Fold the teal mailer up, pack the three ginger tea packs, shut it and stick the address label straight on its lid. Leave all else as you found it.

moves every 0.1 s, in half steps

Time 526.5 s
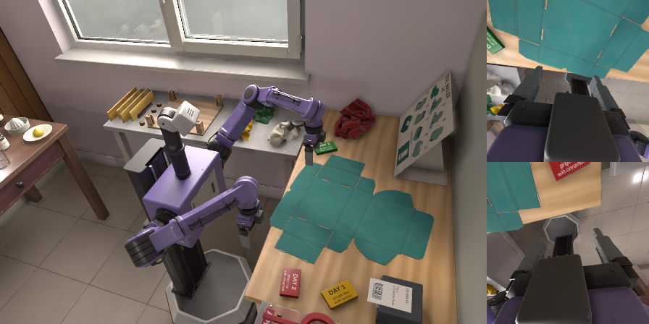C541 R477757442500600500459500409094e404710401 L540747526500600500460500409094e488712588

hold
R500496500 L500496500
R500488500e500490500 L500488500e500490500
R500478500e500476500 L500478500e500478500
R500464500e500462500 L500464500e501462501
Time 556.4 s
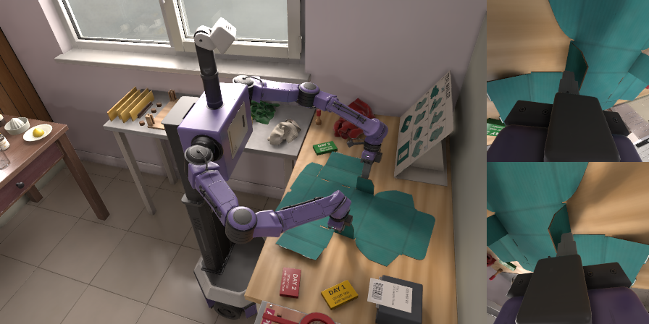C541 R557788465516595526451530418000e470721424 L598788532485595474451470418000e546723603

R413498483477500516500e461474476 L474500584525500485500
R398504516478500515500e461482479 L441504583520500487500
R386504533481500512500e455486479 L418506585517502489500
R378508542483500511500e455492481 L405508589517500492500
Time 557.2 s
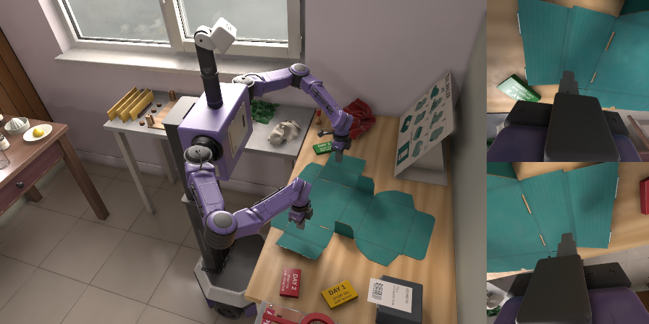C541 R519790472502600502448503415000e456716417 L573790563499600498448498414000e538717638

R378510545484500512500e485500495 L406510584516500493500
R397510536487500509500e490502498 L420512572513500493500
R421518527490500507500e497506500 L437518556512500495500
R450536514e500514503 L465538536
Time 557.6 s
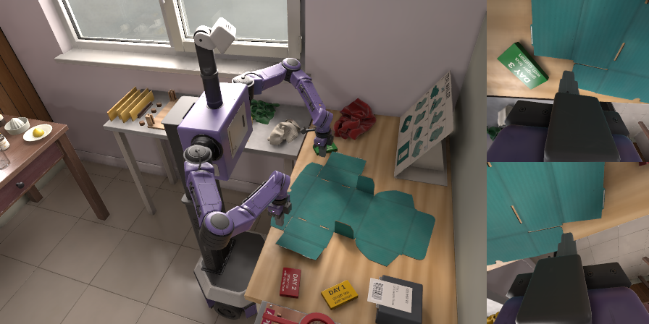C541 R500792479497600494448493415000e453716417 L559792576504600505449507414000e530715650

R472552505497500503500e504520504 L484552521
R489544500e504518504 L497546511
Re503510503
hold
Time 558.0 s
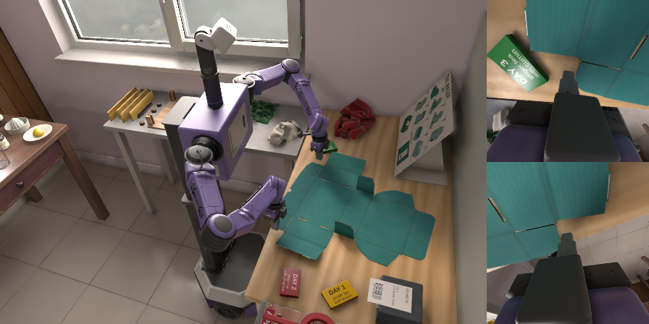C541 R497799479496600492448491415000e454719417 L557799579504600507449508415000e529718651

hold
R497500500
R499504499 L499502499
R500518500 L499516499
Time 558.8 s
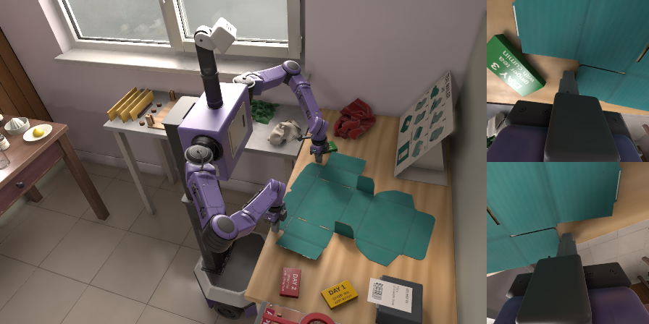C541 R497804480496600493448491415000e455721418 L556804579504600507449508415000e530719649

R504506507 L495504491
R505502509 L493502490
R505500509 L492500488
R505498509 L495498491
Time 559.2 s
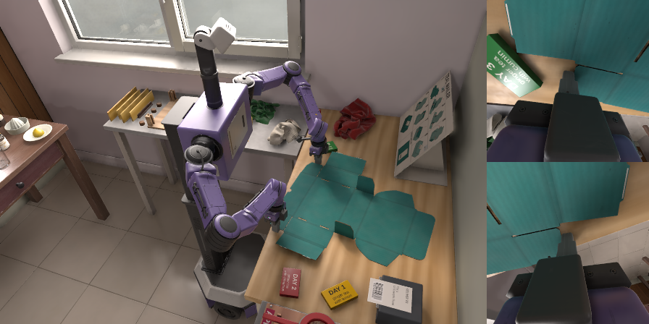C541 R497805481496600492448491415000e457722419 L555805577504600507449509415000e531720648

R505492506 L496492493
R504484507 L496484493500502500500
R504474507e497494497 L495474491
R505462512506500497500e493494498 L491462487496500504500
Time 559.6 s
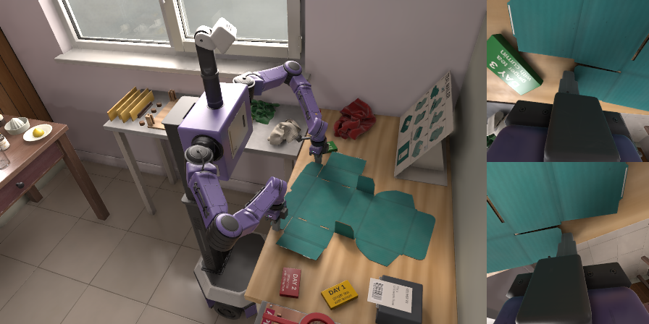C541 R497803481495600492448490415000e458721419 L555803577505599509448510415000e531719648

R509450516509500495500 L486452483491500505500
R515444525512500492500 L482446475486500508500
R519446529514500492500 L480448470484500509500
R523452536 L477452464
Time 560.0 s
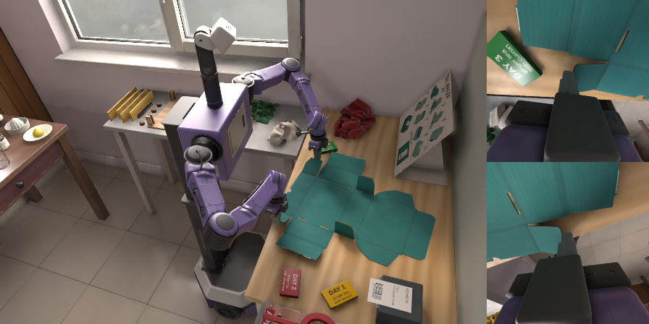C541 R499794484498600496448496415000e456718418 L554794574502600503448504414000e530715650

R521462535507500496500 L479462465
R507486510 L495488491
R488514478 L515516522e485508516
R476540460 L527540541e478518523
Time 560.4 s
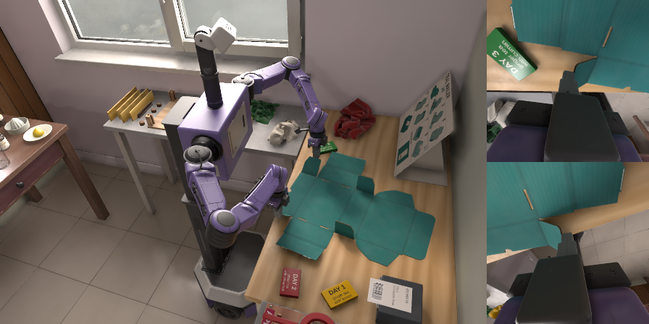C541 R500790486499600499448499415000e457716418 L552790572500600501448501414000e530714650

R475550458503500497500 L524550540
R481560471504500496500 L516560529496500501500
R489564483507500496500e465526497 L509564516493500504500
R496548493 L504548507
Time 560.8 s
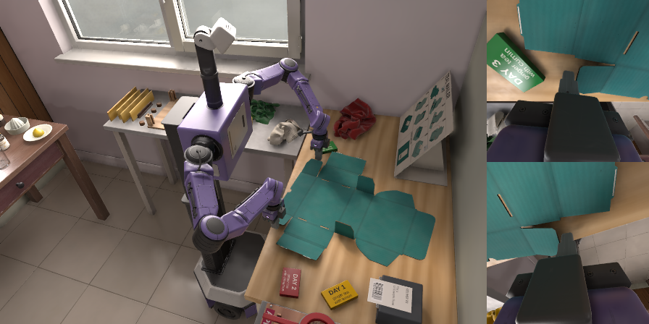C541 R497800480501600502448502415000e448719416 L556800578499600498448498414000e527718652

R499524499 L501524501
hold
L500500500
hold
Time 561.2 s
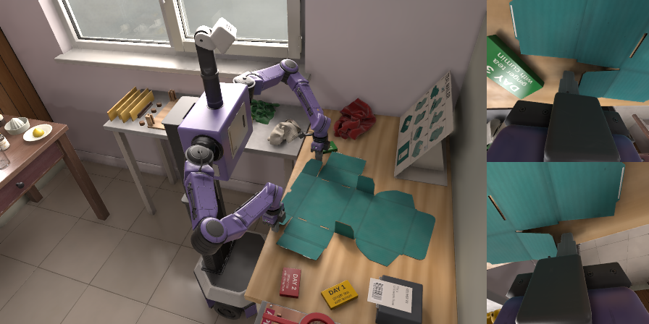C541 R497803480502600503448503415000e447721416 L556803578498600497448497414000e527719652

R501498501 L499498499
R507492507504500496500 L493494490494500503500
R514484515510500493500 L488486481491500505500
R514476517513500491500 L488476478487500507500
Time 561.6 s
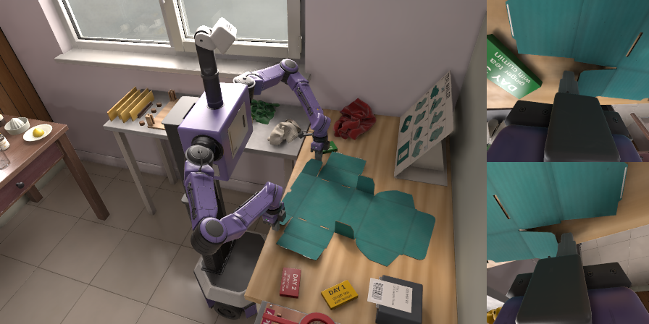C541 R498802481503600505448506415000e446721416 L555802577497600495448494415000e527718653

R512470519514498492500 L488468478486500508500
R517460527519498488500 L484456471480500513500
R524450540525500485500 L476448460474500516500
R534448554527500483500 L466450446471500519500
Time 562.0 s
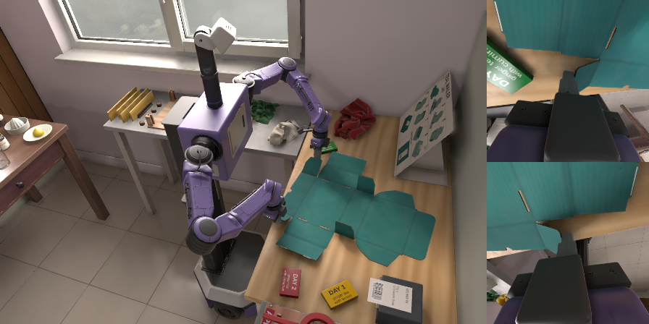C541 R500795486510598516450519416000e443718415 L552795572490598483449481416000e525716654

R539456562529500484500 L462458439473500517500
R540468566522500488500 L461470435480500513500e510506488
R541482568514500492500 L460482434487500509500e518510481
R540498566509500495500 L459498432491500505500e525516468
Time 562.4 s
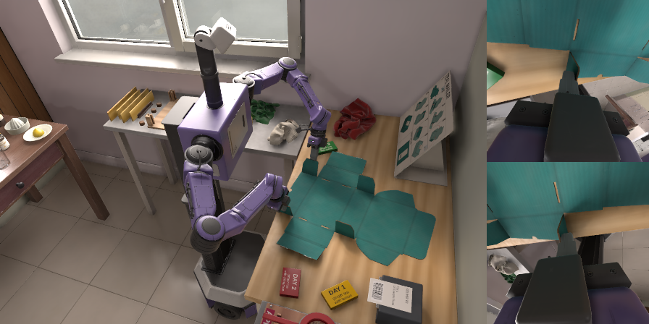C541 R507789497518594530451534420000e448718416 L546789561482594470452465420000e527717653

R542512565e573530522 L458512435e528518466
R538528561504500496500 L462528439494500503500
R533542556504500496500 L465540445
R527554546506500497500 L472554455494500503500
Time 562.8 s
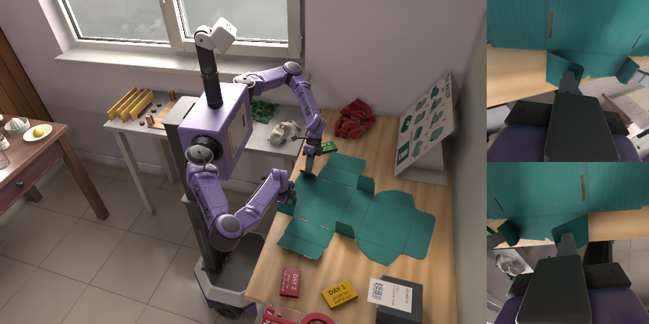C541 R514793508520593532452538421000e461724420 L539793549480592467452462421000e532720646

R520560536506500497500 L477558464494500503500
R512550522 L485550478
R503528509 L495528491
R492480486499500499500 L507482513501500499500
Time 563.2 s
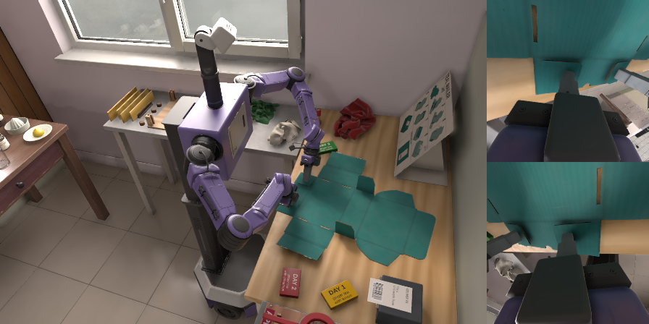C541 R517801513520592535453540422000e465729424 L536801545479591465453459422000e534724642

R480442467496500501500e467466476 L520440533504500496500e488470531
R465424442494500503500e440452463 L535424558507500496500e473462547
R456436429493500504500e422454463 L543434572507500496500
R454458428493500504500e420460470 L543458572507500496500
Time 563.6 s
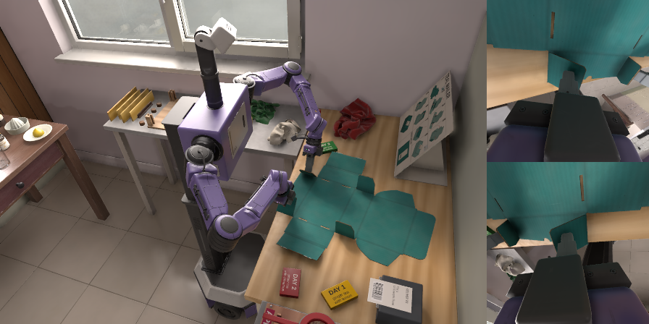C541 R512791505520593532452538421000e456722418 L541791553481593468452463420000e530719649

R461474438491500505500e434470479 L539474562507500496500
R472478455487500509500e469480490 L528480545513500493500
R481472468481500512500 L520472530519500491500
R489460480475500518500 L512460519527500485500
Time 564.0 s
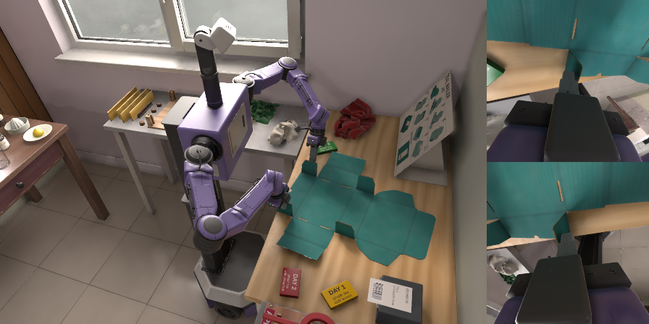C541 R506786496516595525451530418000e448718416 L546786562485595474451470418000e527716653

R491454484471500519500 L509454516530500483500
R493464490478500515500 L507464510523500487500
hold
R499496499
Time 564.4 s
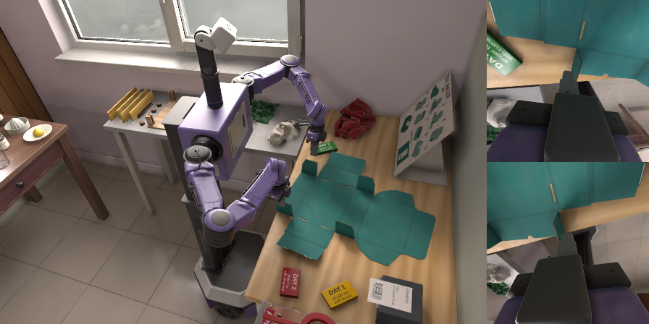C541 R505780494507599512449514415000e456713417 L548780564493599488449486415000e529712651

hold
hold
R501500499496456496540 L500500500497546494540
R501500499492412488540e500506500 L500500500492590488540e497508500
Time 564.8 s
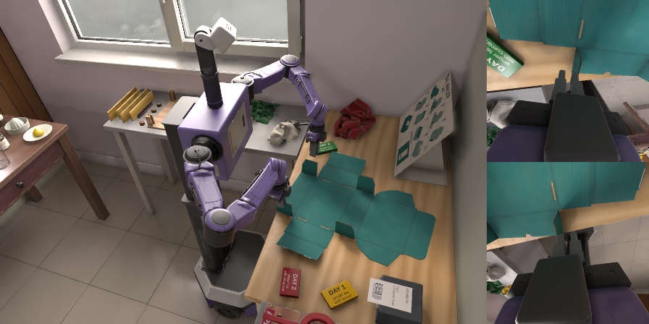C541 R505780493507599512460514409027e456713417 L548780564493599489438486423027e530712651

R500500500491378484540 L500500500491626484540
R499500501491374484540e497512500 L500500500491630484530e496516504
R500500500491372484540 L500500500491632484500
R500500500491372484514e500510503 L499500493491626487500
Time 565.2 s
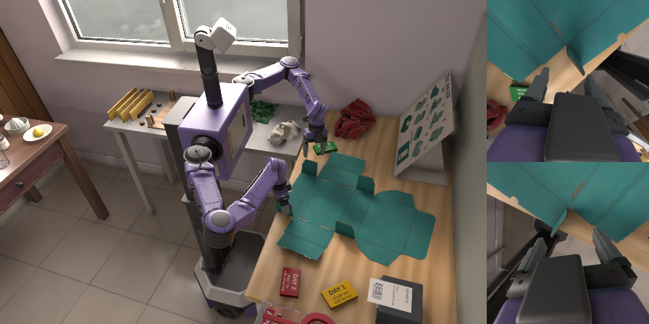C541 R505780494508599512537508407094e456715417 L548780564493599488401492492070e529714651

R500500500491372484500 L493500460493592490500
R501504504489380485500e506512503 L487500422495554494500
R508524520481418482500 L484498392496526496500
R514552539477462478500 L484500383497516497500e556514401
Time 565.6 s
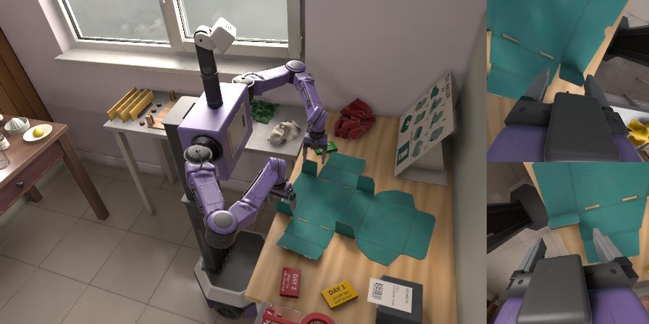C541 R506782495510599509586496448094e457717418 L546780551493599488404496527070e535716642

R514578542481492480500 L483500382496516498500e549514397
R513588529488502487500 L483500385496516498500e540518397
R507566513 L483500385496516498500e533512392
L483502385496514498500e525514392
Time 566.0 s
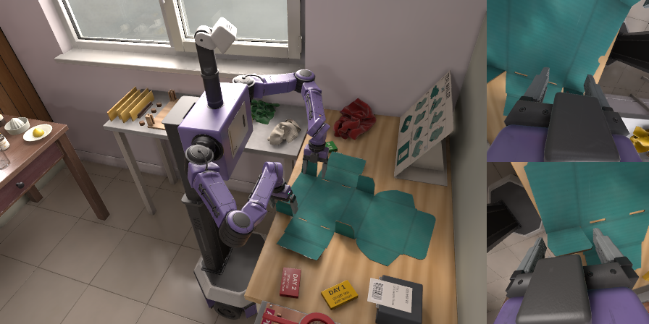C541 R508795500518598501585485450094e467724423 L543780530492599487407497537070e544718623

L485514391496514498500e516516397
L494530402496516498500e507524408
L507556428496516498500e498540431
L517580451496516498500
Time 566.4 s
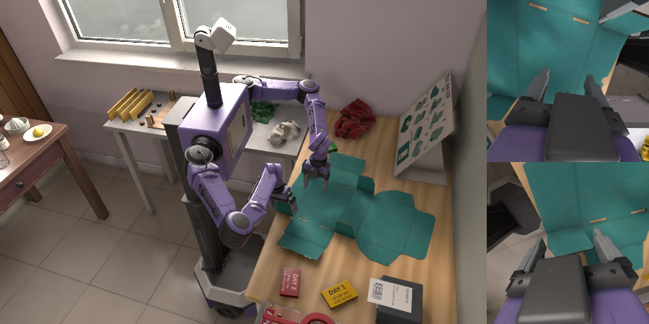C541 R508795500518598501585485449094e467725423 L542786514491599486411498546070e546722606

L522600474496512498500
R500500500 L519604485497510497500e484556480
L513584493
L506556497
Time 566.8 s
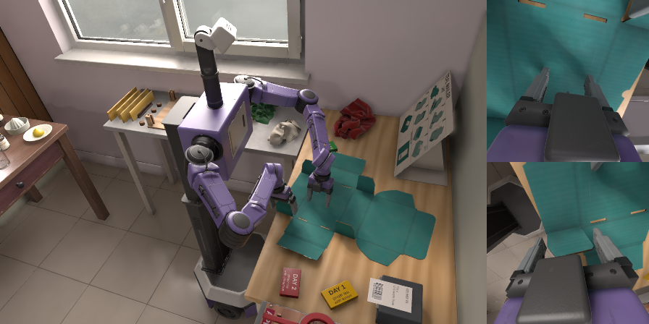C541 R508795500518598501585485449094e467725423 L545802511491599486414500552070e543731601

R506500497 L501534499
R513496493 L499526501
R522482488 L499526501
R529464481e496482493
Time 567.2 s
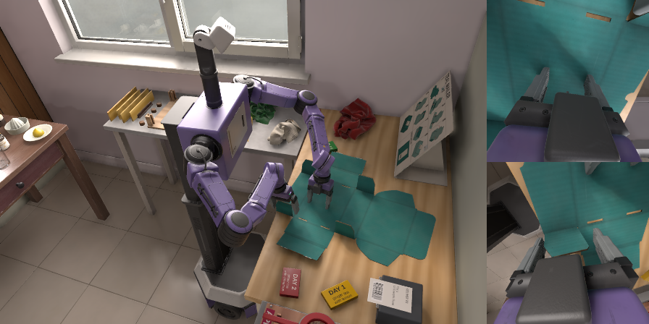C541 R510794499518598501585485449094e467724423 L545804510492599486414500552070e543732600

R536454477e495478491
R545452472
R553460469
R558468465
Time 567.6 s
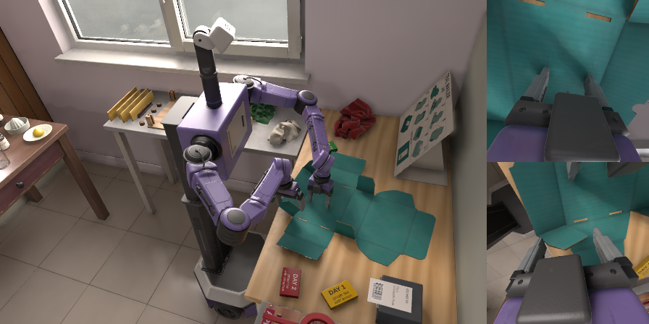C541 R516785496517599502585487449094e466720422 L545804510492599486414500552070e543732600

R562480464501500501500
R564492463503500503500e503494500
R566502463503502506500e508502503
R566512463501502504500e511510506
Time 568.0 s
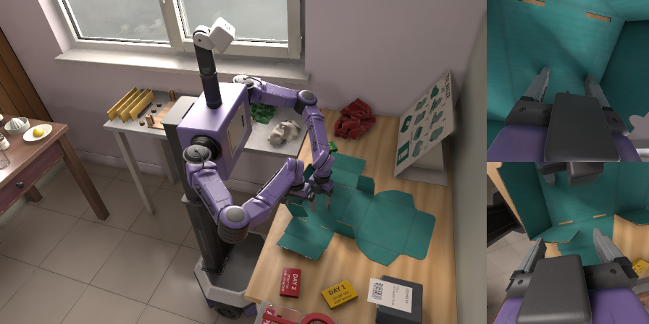C541 R526783490513599505586492449094e467718422 L545804510492599486414500552070e543732600

R564520463500502503500
R561526465501500501500 L499520501
R542524475500500500500 L499492501
L498460504e507484516
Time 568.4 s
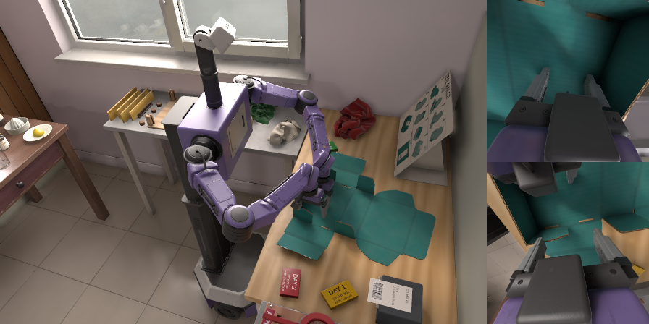C541 R535785485510599507586495449094e470719423 L545803510491599486414500552070e543732600

L498426504e511468517
L500404503e512458516
L499402501e512452510
L496410504
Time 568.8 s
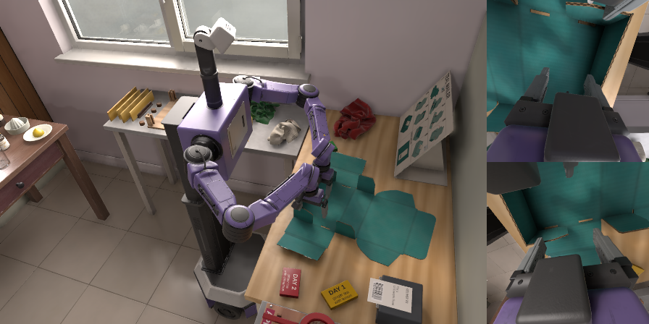C541 R535785485510599507586494449094e470719423 L545787511492599485414501551070e545726602

L465426521
L434450540e504470543
L420498550e498498545
L432540541e495520535
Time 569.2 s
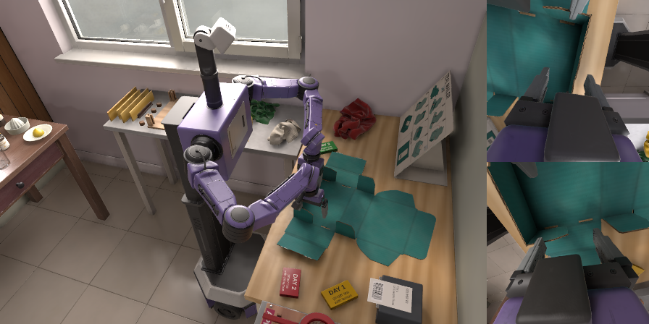C541 R535785485511599507586494449094e470719423 L534780518492599485414501551070e546720608

L458566523e492534515
L481562506
L496540498
hold
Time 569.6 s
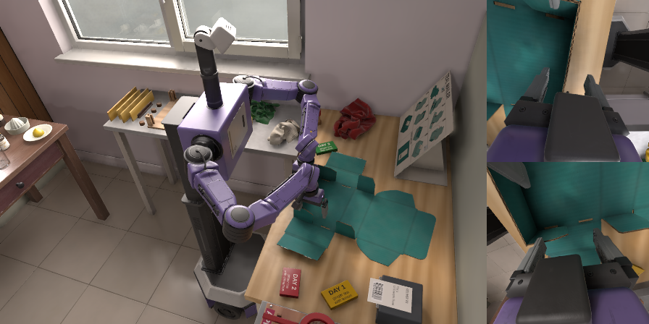C541 R535785485510599507586495449094e470719423 L530789519492599485414500551070e545725610

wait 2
L501502499
hold
L503502500500500500460
L504500502500500500460
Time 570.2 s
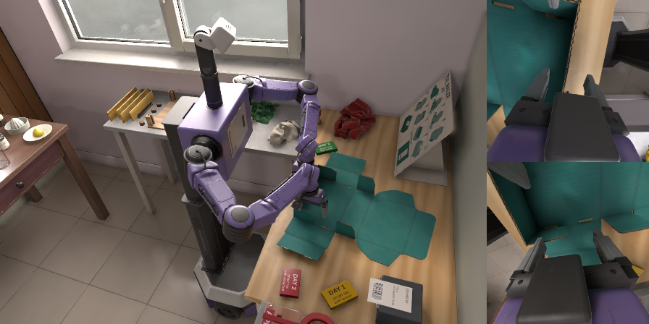C541 R535785485510599507586495449094e470719423 L530790519492599485414500551053e545725610

L504500502500500500460
L503500500499500501462
hold
hold
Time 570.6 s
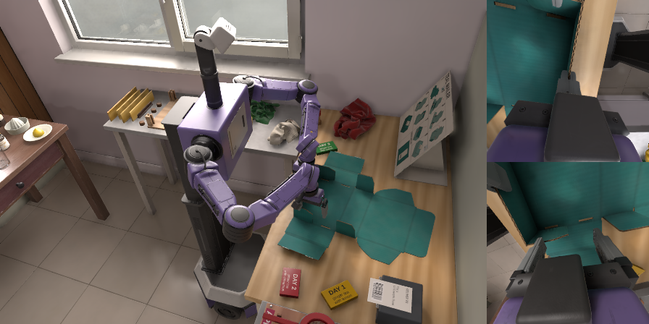C541 R535785485510599507586495449094e470719423 L531790519491598485414500550003e545725610

R504502496 L500506500500502500500
R506484495 L501514501
R517474486497500500500 L503518503
R535474479501500504500
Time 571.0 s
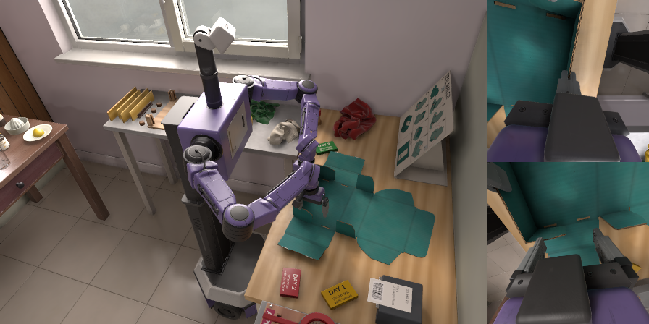C541 R536782484510599506586494449094e470717423 L530790520492598485414501550003e545725610

R558484465505500509500e524498514
R582492453508500514500e533506521
R598496441511500517500e551508534
R605496437512500519500e559502543
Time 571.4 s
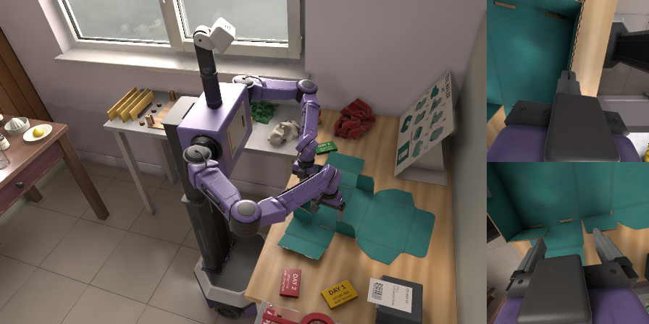C541 R550780476501599511586505449094e476717427 L530790520491598485413500550003e545725611

R595498444511500517500e563506550
R578502455507500513500
R553514469505500509500
R533530480
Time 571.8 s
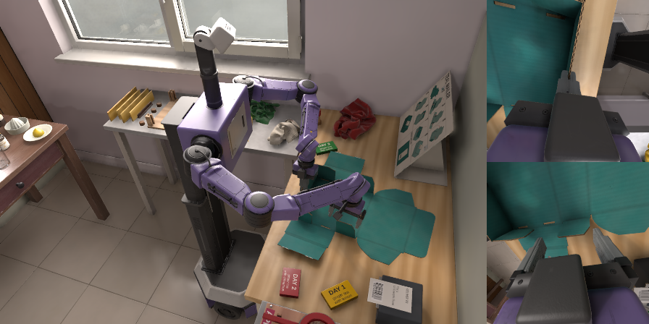C541 R562780468493598517585515450094e486718436 L530790520491598485414500550003e545725610

R516556491
R506588497
R497590503
R491562505e497530503
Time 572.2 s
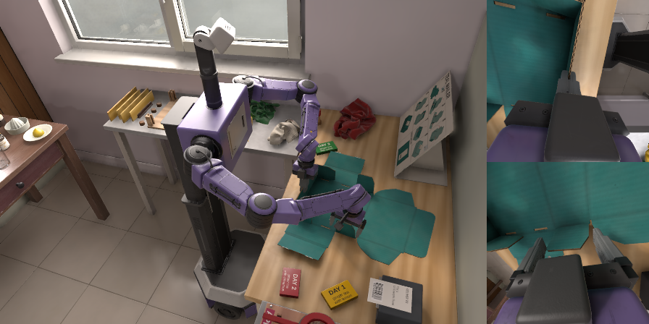C541 R563794468493598517585515450094e488723439 L530790520491598485414500550003e545725611

R487514509e488510490
R480476513e484492480
R471456519e480480472
R465452524
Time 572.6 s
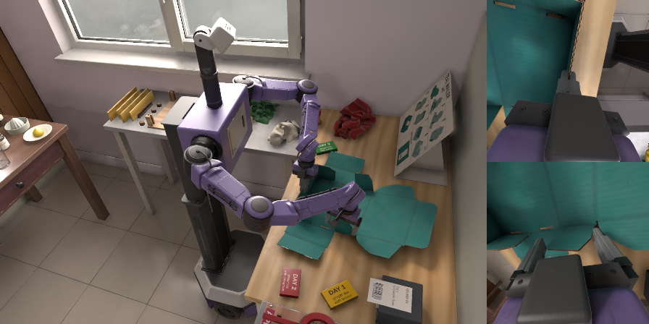C541 R559790470494599516585514449094e485723436 L530790520491598485414500551003e545725611

R458456528
R451466532
R445480535501500501500
R442492538500500500500e468496475
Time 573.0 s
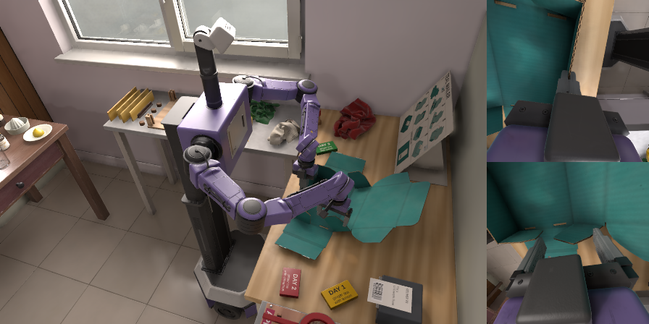C541 R551783475496599515585511449094e480719430 L530790520490598485415499552003e545725611

R442502538497500497500e468504478
R442512540496498498500
R443522539497498500500
R445532538
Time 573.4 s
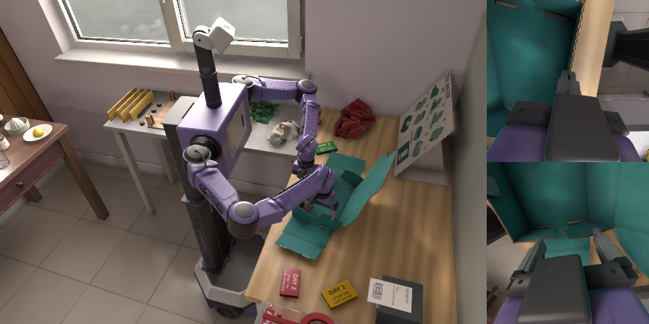C541 R541782482502599512586505449094e474718426 L530790520491598485414500552003e545725611

R455538528500500500500
R474538516496500496500 L507518499
R490534504495500494500
hold
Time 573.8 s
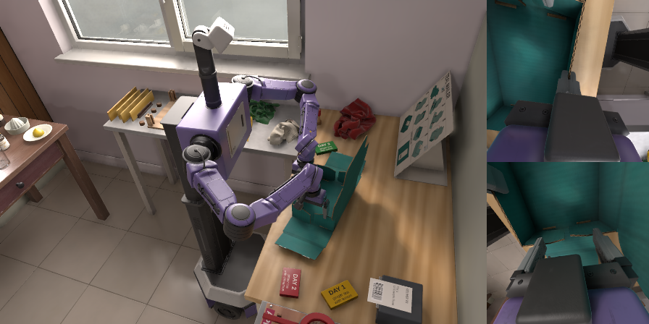C541 R536785485508599508586498449094e471719424 L530790520491598485414501552003e545725611

hold
R504522496
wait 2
L507518499500498500517
hold
